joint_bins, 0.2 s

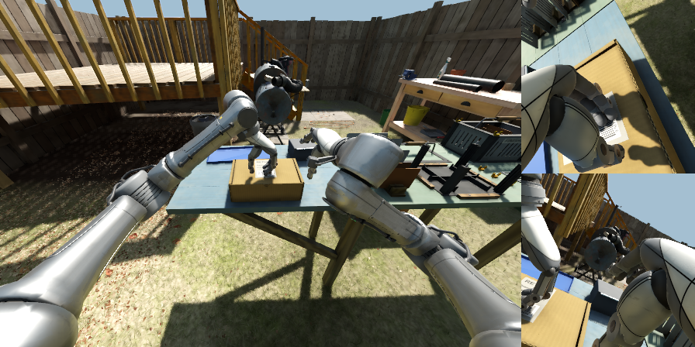R joints 47 39 -31 141 14 -100 65, 602 -142 192, 53 18 -83, 85 -3 53, 104, tips 9 -10 133, 25 108 136, 7 112 136, -12 113 131. L joints 71 25 -37 95 74 -98 -8, 653 3 104, 1 24 -97, -21 95 23, 33, tips 14 -26 134, 25 -75 135, 6 -76 135, -11 -76 131. Torso joints 544. Base. Head 0 36. Camera 142 -2 459, 81 0 -58, 0 -100 0

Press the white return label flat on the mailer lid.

128 128 128 129 128 127 128 255 128 128 128 128 128 128 128 128 128 128 128 128 128 128 128 128 128 128 128 87 128 128 128 128 126 129 128 128 128 128 128 128 128 128 128 128 128 128
